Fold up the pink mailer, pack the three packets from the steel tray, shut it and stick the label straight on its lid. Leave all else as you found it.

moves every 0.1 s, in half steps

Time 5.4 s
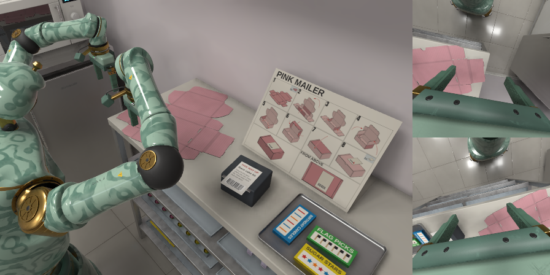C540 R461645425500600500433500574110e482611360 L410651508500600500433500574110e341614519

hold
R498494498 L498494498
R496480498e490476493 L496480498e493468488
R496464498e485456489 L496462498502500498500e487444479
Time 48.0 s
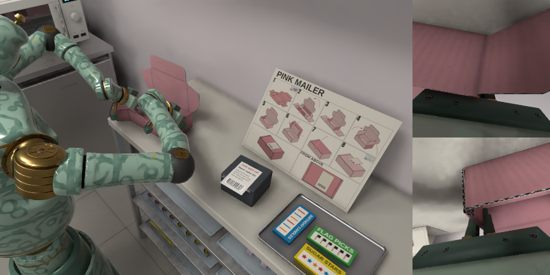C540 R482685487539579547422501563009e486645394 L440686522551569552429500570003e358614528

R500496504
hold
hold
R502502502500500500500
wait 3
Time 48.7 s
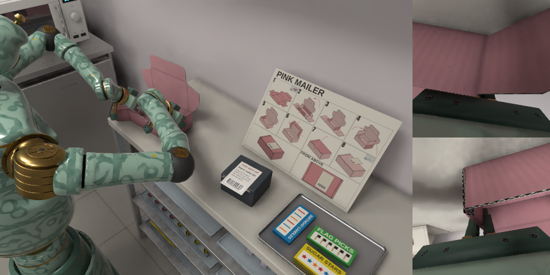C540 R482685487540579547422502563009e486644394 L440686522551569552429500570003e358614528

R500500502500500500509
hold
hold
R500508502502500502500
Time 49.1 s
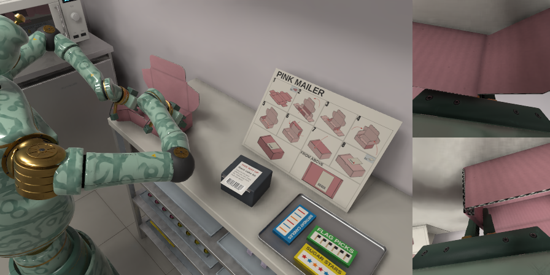C540 R482685487540579547422502563009e486644394 L440686522551569552429500570003e358614528

R500514504504502504500
R500520504
R500528504
R498534504
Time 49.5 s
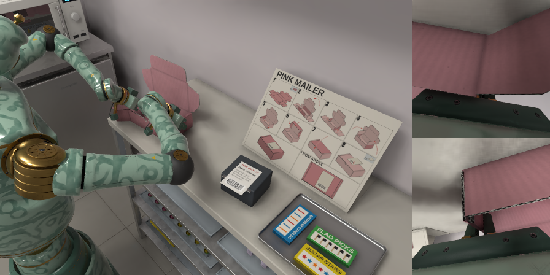C540 R482687487540578548423500564010e485646393 L440686522551569552429500570003e359614528

R498536502
R498536504
R498536504
R498536504
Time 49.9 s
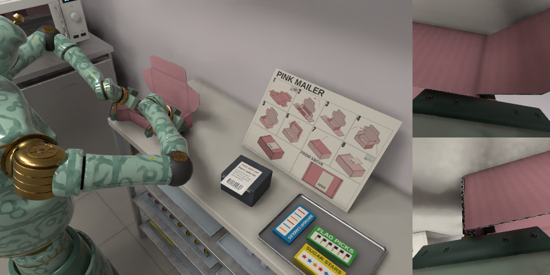C540 R482690487539579547423500564010e485647394 L440686522551569552429500570003e359614528

hold
hold
hold
L500520498496502504524
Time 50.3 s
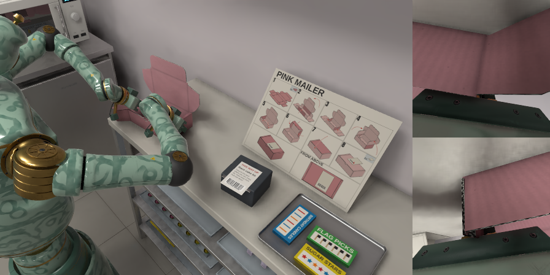C540 R482690487539580546423500564010e485647394 L440686522551569552429500570003e359614528

L500516498
hold
L500494500498500502500
L487474485494496506500
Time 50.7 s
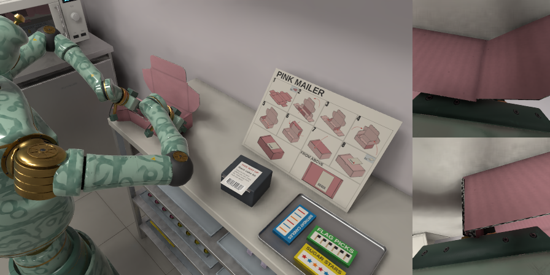C540 R482690487538580546423500564010e485647394 L439687521549571550429500570027e359615528

L474452469487494511500
L464438456481492517500
L459434450479490519481
L451446439481490521500e495426480
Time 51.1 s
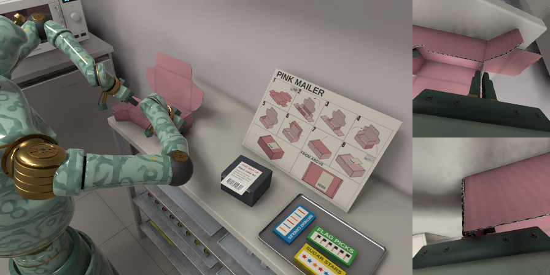C540 R482690487538580546423500563010e485647394 L432675512540581544425501566006e356603526

L450464431479492521494
L472484428477494523500
L498504432475496523500
R502528504 L513530445477498519500
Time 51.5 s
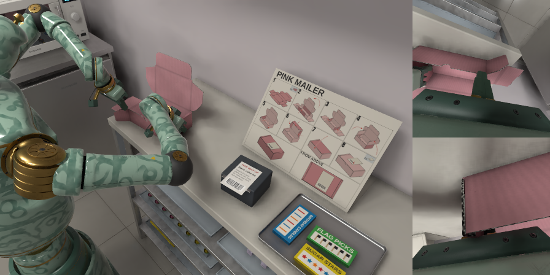C540 R482690487538580546423500563010e485647394 L426671495524593529422500563000e360594522

L516550465483500513500
L516550493492500508500
L519536515
L517518519
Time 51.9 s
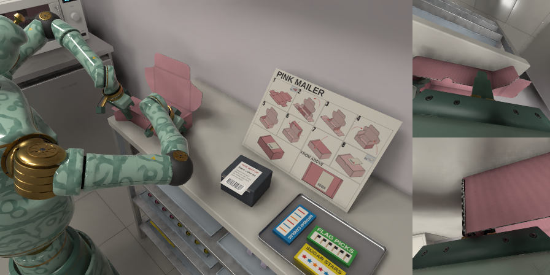C540 R482691487538580546423500563010e485647394 L430680494519595524422500563000e366600521

L513506517
L509502513
R502528506 L509502513
R502530506 L511502513
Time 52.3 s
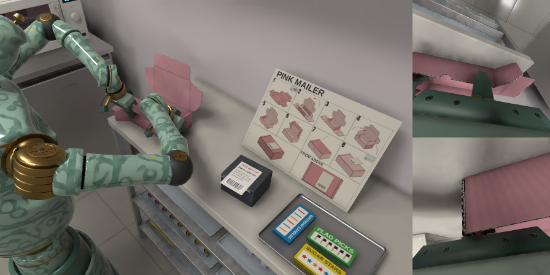C540 R481691487538581546423500563010e485647394 L431680496520595524422500563000e366601522

L511502513
hold
L506502506500500500500
hold
hold
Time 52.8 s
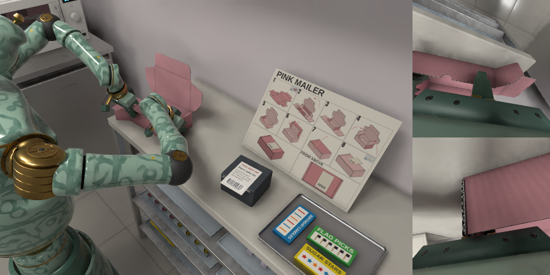C540 R482691487538581545423500564010e484647394 L432680497519595524422500563000e366602522

R502524504506498496490 L474512493496500504500
R502518504 L447524483492500508500
R502516504 L436536496489500509500
L441542517489500509500
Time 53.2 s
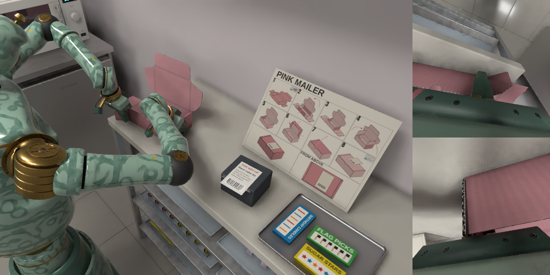C540 R482691487537581546422500563009e485647394 L423684495515597519422500563000e361603524

L454530534
L470512540
R502516504 L487502547
L499502552498500500500
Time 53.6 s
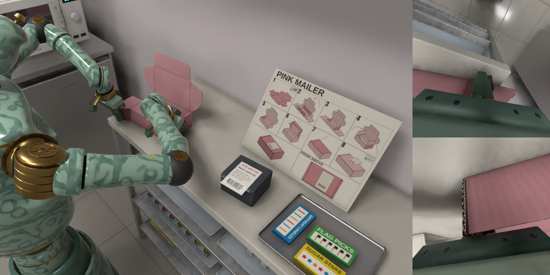C540 R481691487537581546422500563009e485647394 L416688502513598517422500563000e352607529

L509502553496500498500
L519502547494500494500
L530500538488500495500
L538500530480500499500
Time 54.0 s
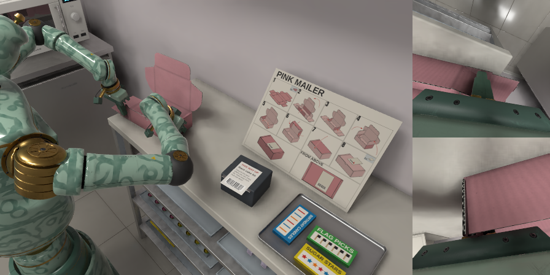C540 R482691487538581546422500563009e485647394 L419688512516598513423504563000e347610531

L547502523478502501500
L553502511480502501500
L552500497484502505500
L549500487486502507500
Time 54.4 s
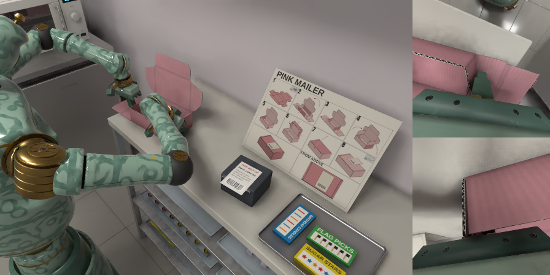C540 R482691487538581546423500563009e485647394 L430688515514599496423513563000e354614529

L541502478487500509500
L534502472487500509500
L526500465
L516500463498500502500
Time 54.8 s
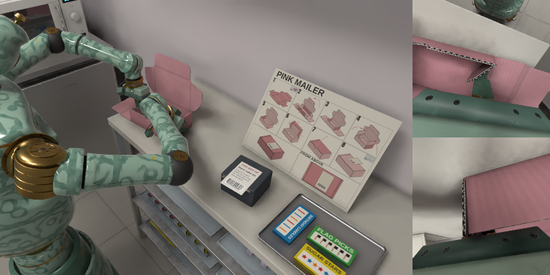C540 R482691487537581546422500563009e485647394 L437688509508599487423514562000e364616526

L508502464
L502502468
L497502474
L495500482
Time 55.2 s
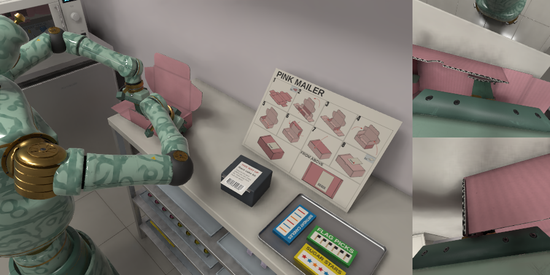C540 R481691487537581546422500563009e485647394 L438688502508599488423514562000e366615524

hold
L500500502
L503500524
L503502548
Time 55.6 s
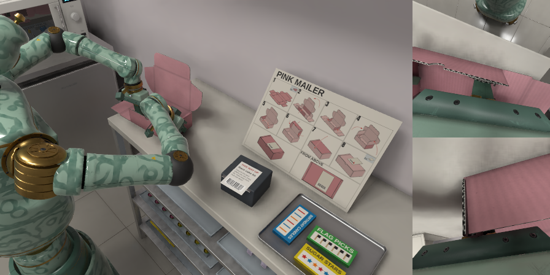C540 R481691487537581546422500563009e485647394 L438688503508599487423514562000e366615525

L493502558502500498500
L477500555504500494500
L453494556503498484500
L433490558497498476500
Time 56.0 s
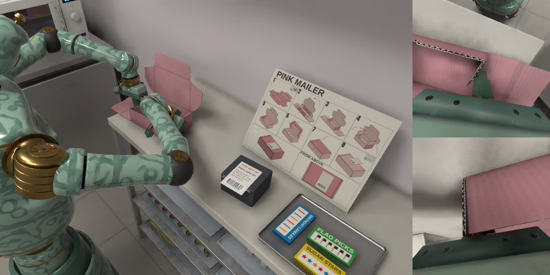C540 R481691487537581546422500563009e485647394 L433688515513599489423517562000e356616529

L424490564494500472500
L428494568492500471500
L432496572492498471500
L434498574491498473500
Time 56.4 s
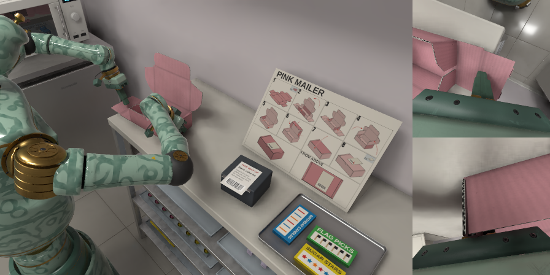C540 R481691487537581546422500563009e485647394 L417686529534593485429536560000e327621533

L440500569493500476500
L451500557493500480500
L472502535497498488500
L491502512
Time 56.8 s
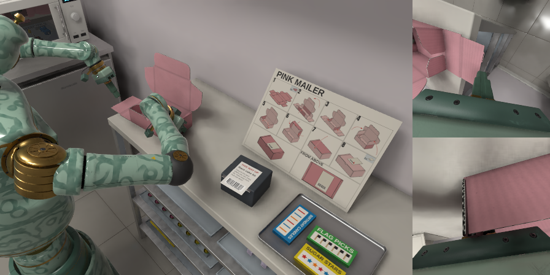C540 R481691487537581546422500563009e485647394 L406686541548586481435549558000e312625531

L502500500500500500500
hold
hold
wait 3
L502502502
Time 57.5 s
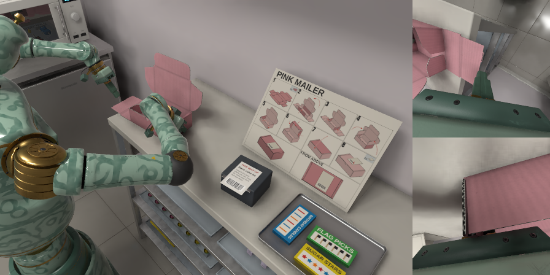C540 R481691487537581546422500563009e485647394 L406686541548586481435549558000e312625531

hold
L502502500
hold
hold
R502512504510502501500 L500500500
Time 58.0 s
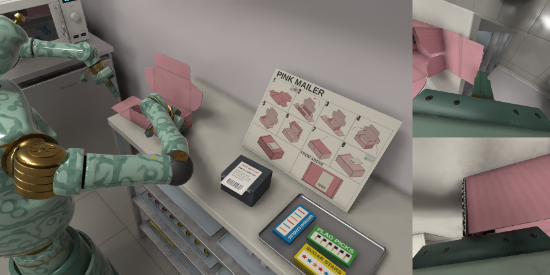C540 R481691487537581546422500563009e485647394 L406686541548586481435549558000e312625531

R504510504514502505500
R504510502516502507500 L498500498
R504510502514502507500 L498500498500498500500
L504502494e504492502
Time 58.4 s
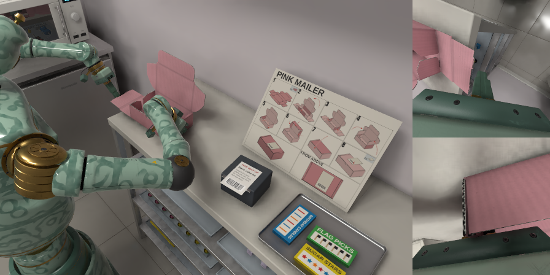C540 R482690487532580551423491563009e485648390 L406686540548586481434549557000e311625531

L513504491
L519504487
L519500485
R500510502502502494500 L515494489
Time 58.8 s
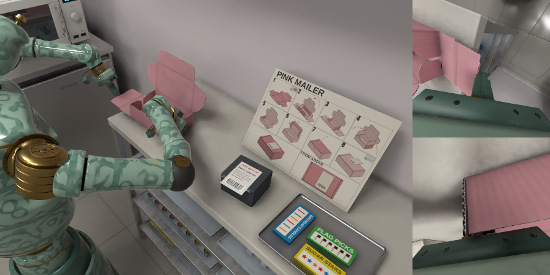C540 R482690487532580551423491563009e486648390 L409686538548586482434549557000e314624531

R500510504499502490500 L508488494
R500512504497500486500 L513482491
R500510504497500488500 L517474487
R500510504500500492500 L523462481
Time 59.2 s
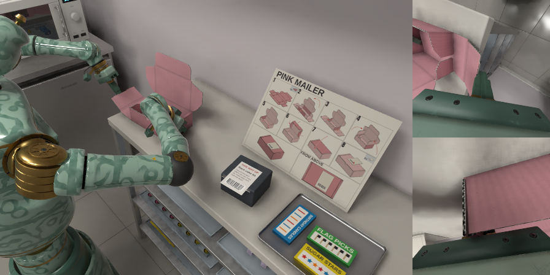C540 R482691487538581546423500563009e485648394 L411681536548586482434549557000e315623532

L529448478
R502510502 L536442472
L540448468
L538460468504500498500
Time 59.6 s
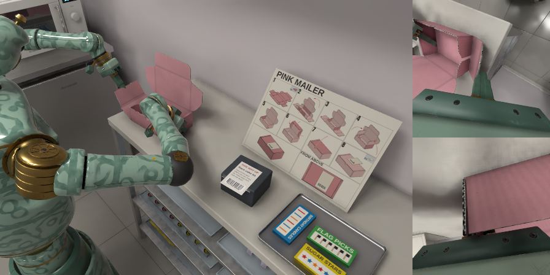C540 R482690487538580546423500564009e485648394 L419670530548586482434549557000e320619532

L532472472508498496500
L527476475510498497500
L527480475510498499500
L529484478510498503500
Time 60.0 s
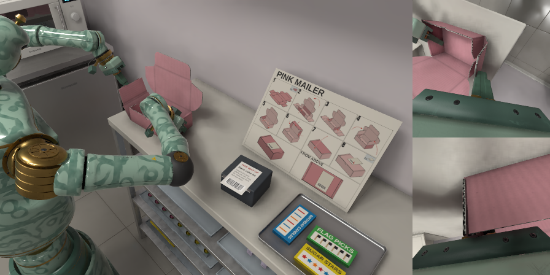C540 R482690487537580547422500563009e485648394 L425665524550586490434545560000e324615533

L529492478510498509500
L529494478509498511500e548472497
L531494476509498511500e554466493
L535496474513498515500e567468490
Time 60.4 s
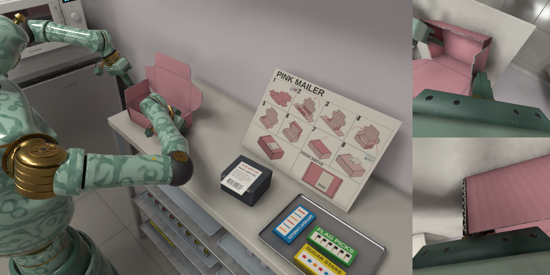C540 R482690487538580546422500563009e485647394 L431663519543590497429535562000e335609532

L538504472515496519510e579468484
L533514476517496519500
L523518481517496519520
L511528491517498519500
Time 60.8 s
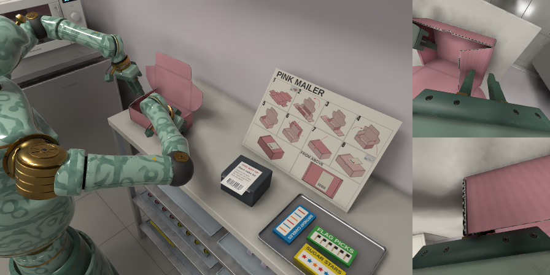C540 R482690487537580547422500563009e485648394 L437666515529595510424517563030e351603528

L502532498515498519520
L496536504513498519500
L496532504513498515500
L500534504516498505500
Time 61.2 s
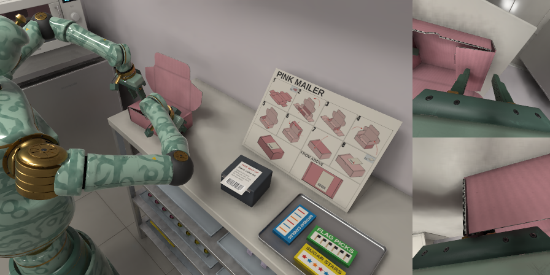C540 R482690487538580546422501563009e485648394 L437672515518596519422502562051e360602525

L508534502516498493492
L512534503519500487500
L514532505521500485485
L511536511521500483500
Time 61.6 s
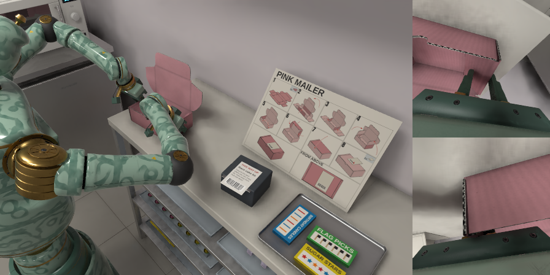C540 R482690487538580545423501564009e485648394 L439680516527590535421500562034e363604524

L509534515521500483494
L507532516523500483500
L507530516521500483491
L505514516515500489500
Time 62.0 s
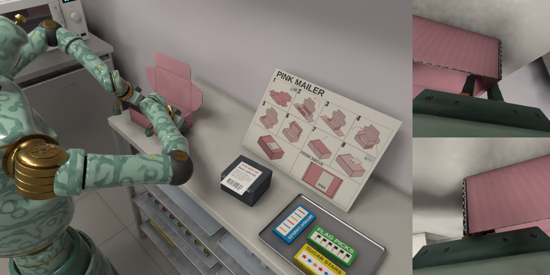C540 R482691487538581545423501564009e485648394 L440684519538580547422501562024e363608525

L501508516506500496490
L501502518502498500490
L497500518502496502490
L497500514504496504490
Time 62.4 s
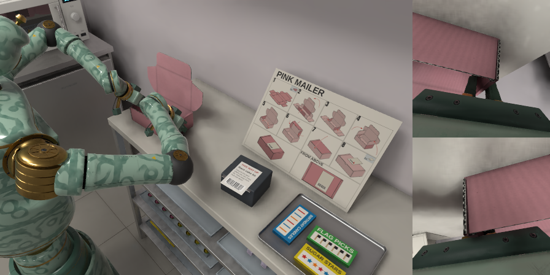C540 R482691487539581545424501565009e485648395 L441684520540579547422502563016e362609526

L497502510504498504491
L500502508504498504492
L500504508502496504494
L502504506502496504495
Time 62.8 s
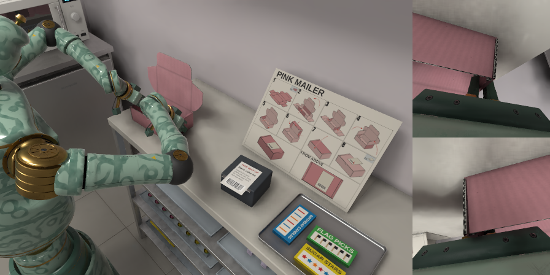C540 R482691487539581544424501565009e485648395 L440683521540579547422501563010e361609526

L502504506502496502495
hold
L502504506500496502500
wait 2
L502500500500500500500
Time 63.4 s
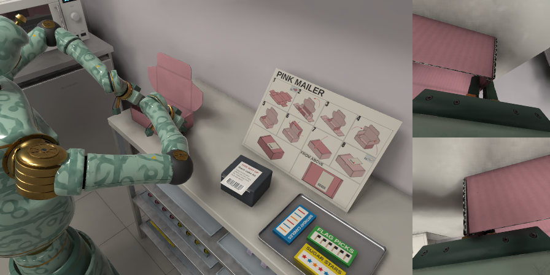C540 R482691487539581544424501565009e484648395 L440683521540578548423500564009e362609526

hold
hold
hold
L502500500500500500500
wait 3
L502500500500500500509
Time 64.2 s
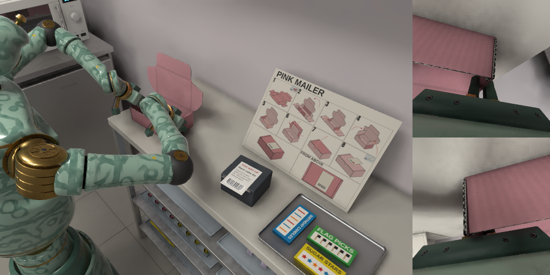C540 R482690487539580545424501565009e485648395 L440683520540578548423500564009e361609526

hold
hold
L502508502498498500500
L504518504498494502500
